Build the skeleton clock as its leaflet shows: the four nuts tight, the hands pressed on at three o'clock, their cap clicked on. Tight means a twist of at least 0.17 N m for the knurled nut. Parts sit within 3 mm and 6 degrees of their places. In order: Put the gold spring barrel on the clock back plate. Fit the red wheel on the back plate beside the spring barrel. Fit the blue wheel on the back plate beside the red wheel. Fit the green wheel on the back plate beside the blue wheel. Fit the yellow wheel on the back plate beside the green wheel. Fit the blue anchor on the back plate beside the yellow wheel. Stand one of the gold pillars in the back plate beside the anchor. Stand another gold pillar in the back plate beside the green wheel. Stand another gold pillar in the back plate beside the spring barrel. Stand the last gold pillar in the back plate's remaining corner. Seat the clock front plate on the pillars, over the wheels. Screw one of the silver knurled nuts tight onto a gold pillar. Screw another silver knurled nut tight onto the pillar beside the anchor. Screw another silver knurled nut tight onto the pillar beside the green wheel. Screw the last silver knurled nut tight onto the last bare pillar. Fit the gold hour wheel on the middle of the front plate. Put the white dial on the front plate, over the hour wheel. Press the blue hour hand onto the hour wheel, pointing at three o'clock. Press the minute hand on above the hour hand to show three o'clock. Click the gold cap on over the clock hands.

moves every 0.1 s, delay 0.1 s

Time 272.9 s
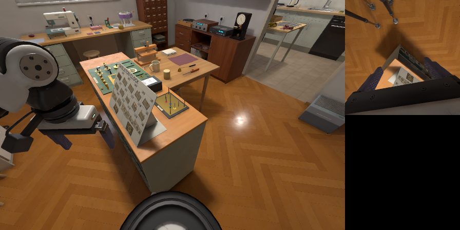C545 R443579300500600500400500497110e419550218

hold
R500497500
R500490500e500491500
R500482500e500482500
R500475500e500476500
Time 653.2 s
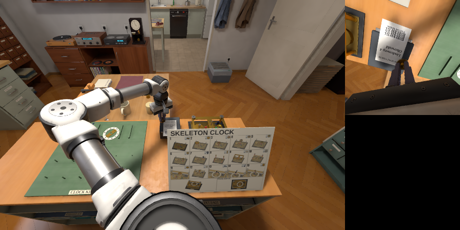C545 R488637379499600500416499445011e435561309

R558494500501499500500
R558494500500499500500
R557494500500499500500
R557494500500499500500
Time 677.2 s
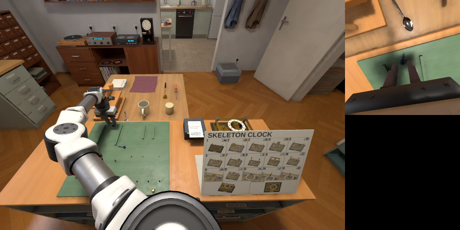C545 R404657387500600500600500498026e428577303

R500510500
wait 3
R500500500500500500474
hold
hold
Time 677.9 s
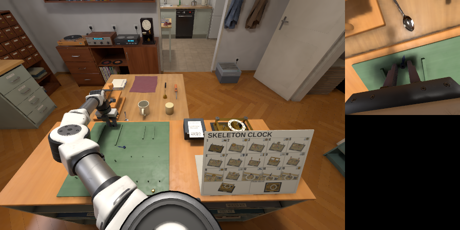C545 R404660387500600500600500498026e428579303

hold
hold
hold
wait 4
R501486500
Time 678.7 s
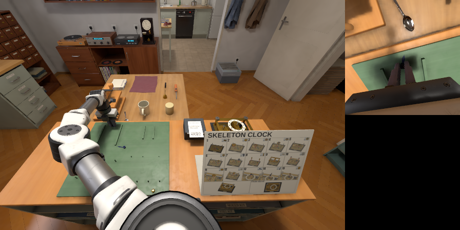C545 R404660387500600500600500498012e428579303

R505473499500502500500
R519466499500505501500
R536470497500508500500
R549479497500510500500
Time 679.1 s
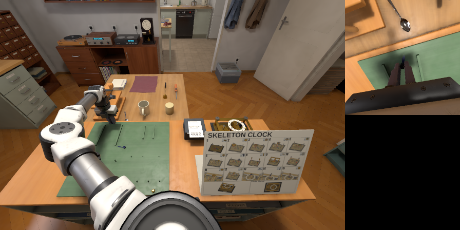C545 R407652387500600500600500495012e427573301

R555489496500510500500
R558494496499510500500
R558494497499510499500
R559494497500510499500
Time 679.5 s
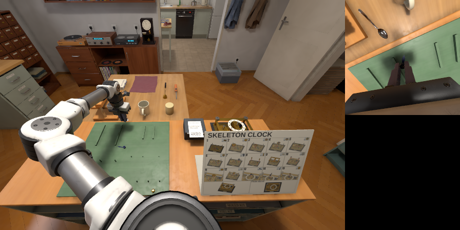C545 R428646386499600500598501481012e426565298

R558495496500510500500
R558495496500510500500
R558495497500510500500
R558494497500510500500
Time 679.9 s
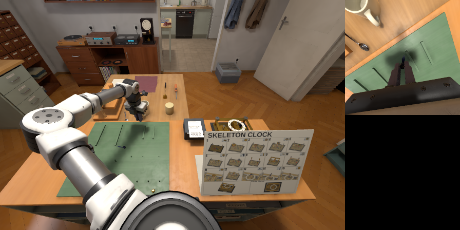C545 R453643385499600500595501467012e428561301

R558494496500510499500
R557495496500510499500
R557495496500510500500
R558495497500510500500
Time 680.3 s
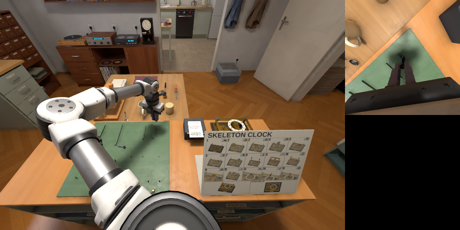C545 R477641383499600501589501454012e434558307

R558494497500510500500
R557495496500510500500
R557495496500510500500
R557495497500510500500
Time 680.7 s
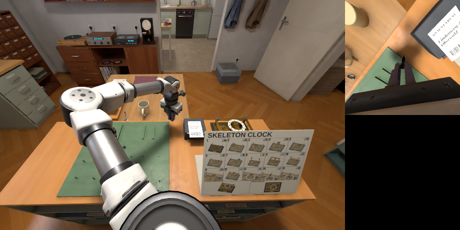C545 R501639382499600501581501442012e444557316

R557495497500510500500
R557495497500510499500
R558495496500510499500
R558495496500510500500
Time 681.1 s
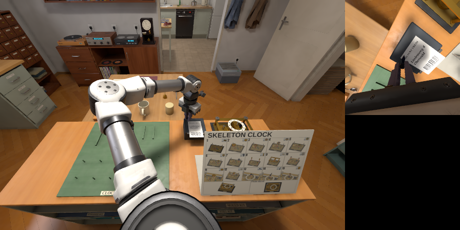C545 R525637381499600501572501431012e457557325

R558495497500510500500
R557495497500510500500
R557494497500509500500
R557494496501510500500
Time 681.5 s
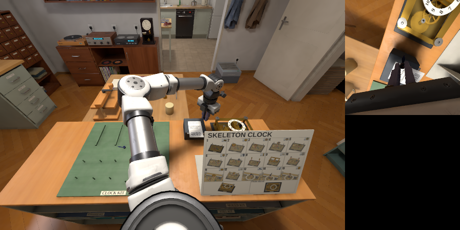C545 R552635379499600501560501420012e479558334

R558495496501510500500
R558496497500510500500
R557496497500510500500
R553497497501509499500
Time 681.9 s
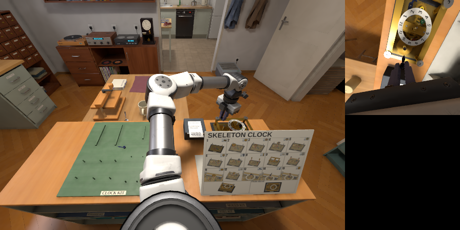C545 R573633378499600501550501413012e494560337

R546499497501508499500
R532505499500506500500
R518511500500504500500
R508510500
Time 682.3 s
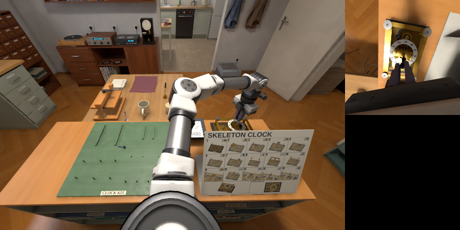C545 R592633377499600501539501408012e512563337

R503505500
hold
R500501500
hold
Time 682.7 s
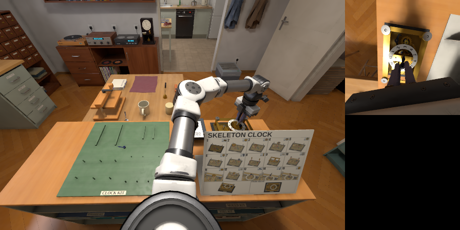C545 R594635377500600501538501408012e514565337

hold
hold
R501501499
R501503499
R501505499
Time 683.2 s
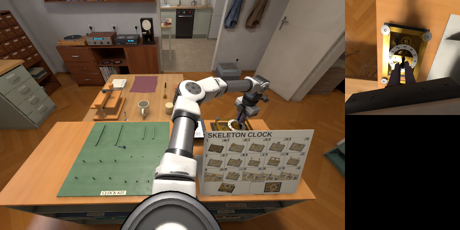C545 R594636377500600501538501408012e514565337

R501506500
R500506500
R500506500
R500507500
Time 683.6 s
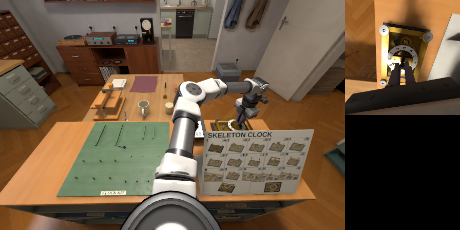C545 R594638377500600501538501408012e514566337

R500507500
R500506500
R500506500500500499500
R501506500
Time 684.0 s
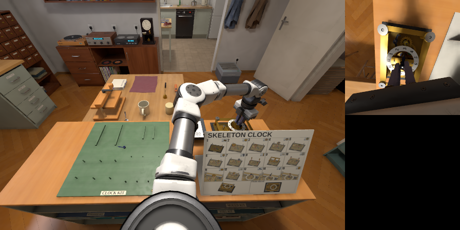C545 R594641377500600501538501408012e514568337

R500506500
R500506500
R500507500
R500505500
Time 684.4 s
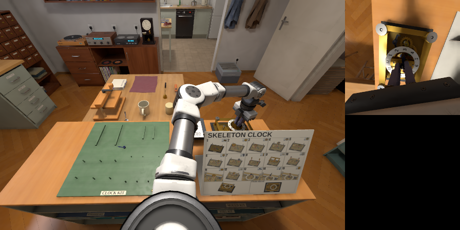C545 R594643377500600501538501408012e514569337

R500505500
hold
R500501500
hold
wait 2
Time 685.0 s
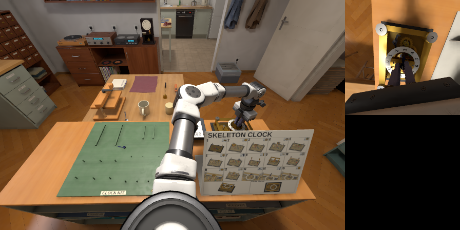C545 R594643377500600501538501408012e514569337

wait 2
R501504500
R501507500
R501510500
R500513500
R500514500
R500513500
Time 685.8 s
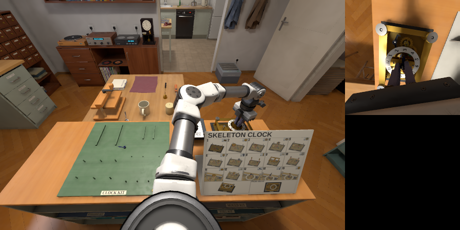C545 R594643377501600502538501408012e515570338

R501508500
R501503500
R501501500
R501499500
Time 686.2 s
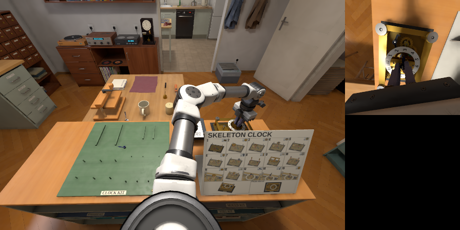C545 R594643377500600501538501408012e514569337

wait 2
R501502500
R501506501
R501510501
R501514501
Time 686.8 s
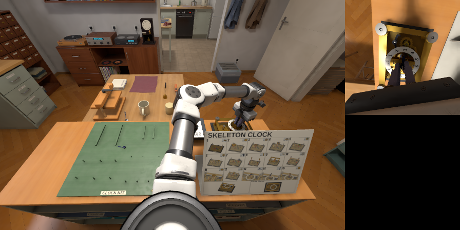C545 R594644377500600501538501408012e514569337

R501515501
hold
R501509501
R501503501
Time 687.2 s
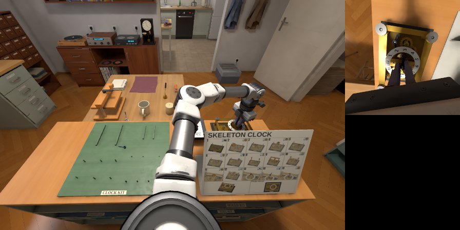C545 R594644378501600502538501408012e515570338

R501500500
R501498500
hold
hold
R500500500
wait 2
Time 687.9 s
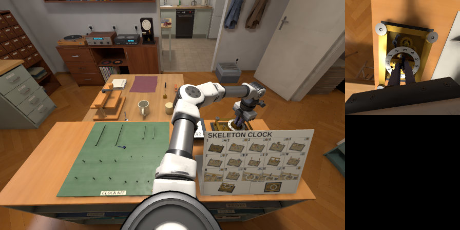C545 R594644377501600501538501408012e514569337

hold
R500500500500500500511
hold
hold
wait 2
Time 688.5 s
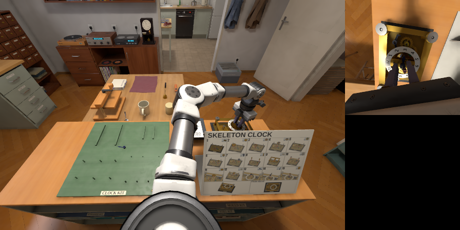C545 R594643377501600501538501408023e514569337

hold
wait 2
R499486500500498500503
R495473499500496501500
R479470496500491501500
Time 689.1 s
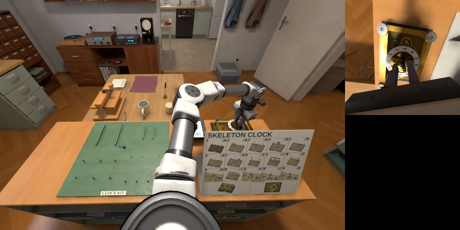C545 R594640377500600501540501408023e513568337

R461479493500487500500
R448491492500484500500
R445500491499483500500
R444505490499483500500
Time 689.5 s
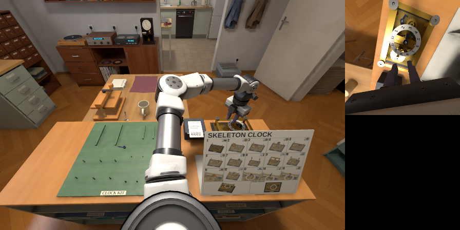C545 R578633374500600502556502417026e499560337

R443506490499483500500
R443506490499484500500
R443505490499484501500
R444505490500483501500
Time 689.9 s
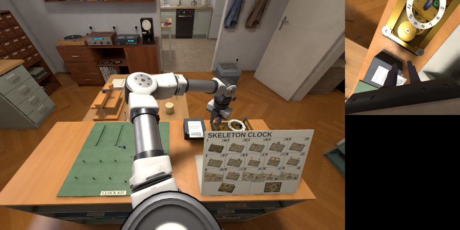C545 R554635370500600501574501433026e477556333

R444505491500483500500
R444505491499484500500
R444505491499484500500
R445506490500483500500
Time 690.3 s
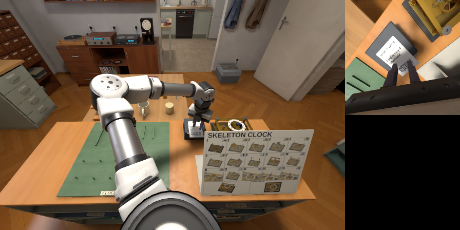C545 R531637366500600501588500452026e458553325

R445505490500483501500
R445505490499484501500
R444506491499484500500
R444506491500484500500
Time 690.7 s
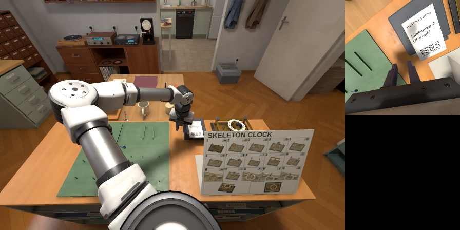C545 R505640361500600500597500477026e438550309

R444505491500484500500
R445505490500483500500
R445506490500483500500
R444505491499484500500
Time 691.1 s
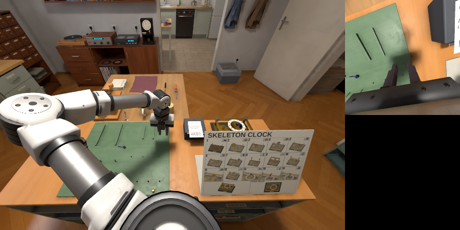C545 R482642357500600501600500501026e427549294

R444505491499484500500
R445505491500483500500
R445506491500483501500
R444506491500484501500
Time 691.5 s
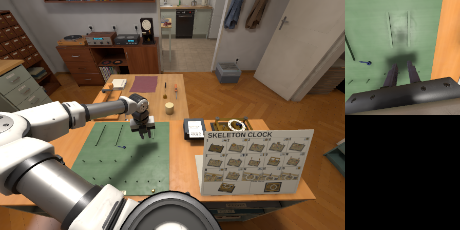C545 R461644353500600500598500522026e422549283

R445506491500484500500
R449506491500485500500
R456507493500487500500
R469510495500490500500
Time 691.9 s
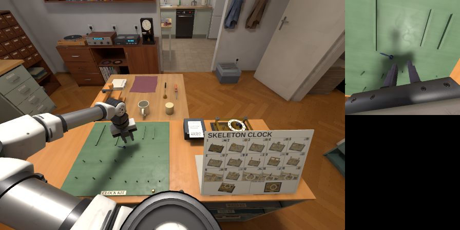C545 R437647349500600500590500544026e416550270

R481512497500493500500
R492509499500496500500
R496505500
hold
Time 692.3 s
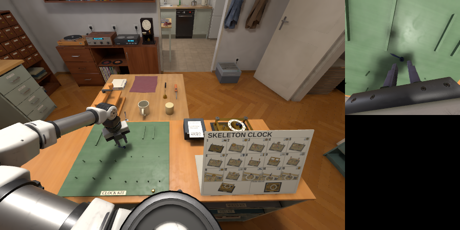C545 R432650348501600500586500551026e415552269

hold
hold
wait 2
R500512500
R500523500
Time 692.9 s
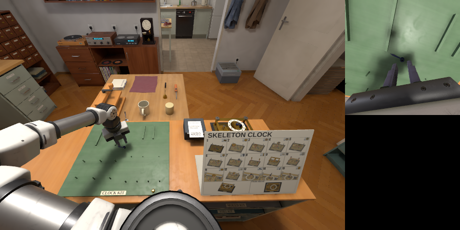C545 R432651348500600500586500550026e415553269

R500525500
R500518500
R500510500
hold
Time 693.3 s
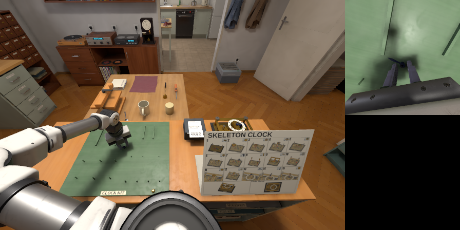C545 R432660348500600500586500550026e415557271

hold
hold
R500500500500500500474
hold
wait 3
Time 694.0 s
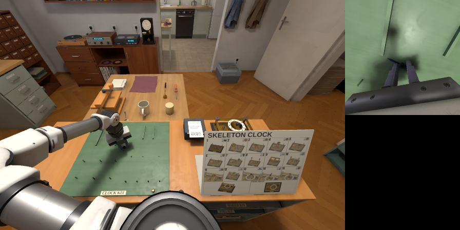C545 R432660348500600500586500550015e415558271

hold
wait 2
R501487500500501500500
R504473500500503500500
R518466503500507500500
